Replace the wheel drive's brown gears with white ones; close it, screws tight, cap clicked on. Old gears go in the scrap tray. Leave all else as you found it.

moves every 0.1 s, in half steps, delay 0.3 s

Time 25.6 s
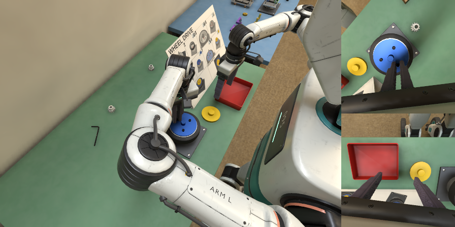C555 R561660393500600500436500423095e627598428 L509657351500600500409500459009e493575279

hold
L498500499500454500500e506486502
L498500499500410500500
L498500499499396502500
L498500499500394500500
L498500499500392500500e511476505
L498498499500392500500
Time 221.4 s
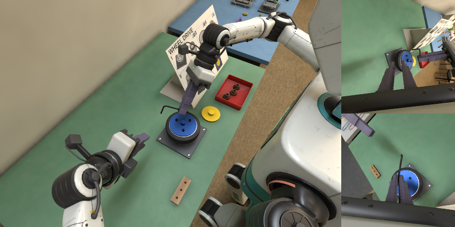C555 R511638348467585460471531590004e595596413 L479629312528568567547429552020e496595200

R476510518534426512500 L487500488
R475508520534424512500
R473508521534424512500
R473508521533424509500
R478510519527422506500
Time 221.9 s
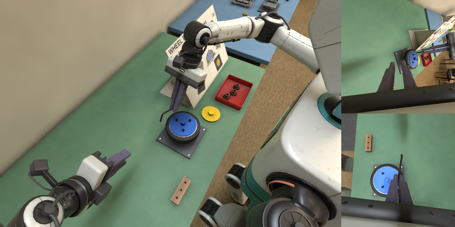C555 R504641353479593471415497552004e583593405 L471630302528568567547429552020e498595199

R480508517523420500500
R481506515521420498500
R481506515521418498500
R480506519521418498500
R480506517520426497500
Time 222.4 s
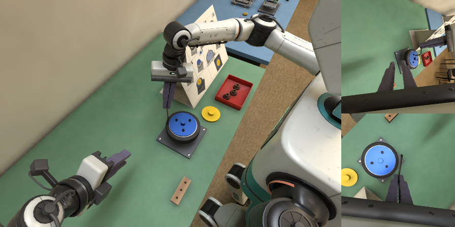C555 R498643358491598484404488477004e572589393 L471630302528569567547429552020e498595199

R483506514516438496500
R486502511511458499500
R494500505506482500500
R499500502502496501500
hold
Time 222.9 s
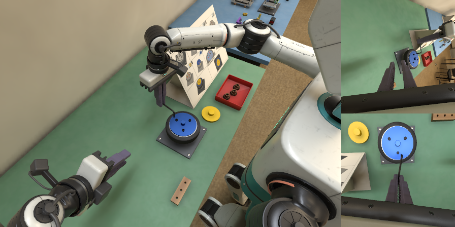C555 R493645362501600498440499420004e565587381 L471630302528568567547429552020e498595199

hold
R513506506500522500500
R528512512500542500500
R532512513500548500500
R526512510498544499500
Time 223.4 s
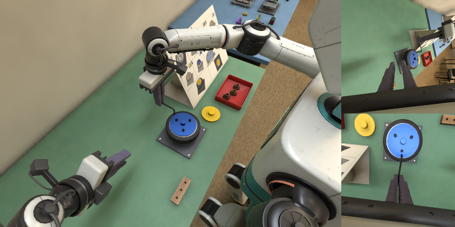C555 R493645363500600500442500419004e565587383 L471630302528568567547429552020e498595199

R517518505498528499500
R508520502
R502514501
R500508500
R500506500
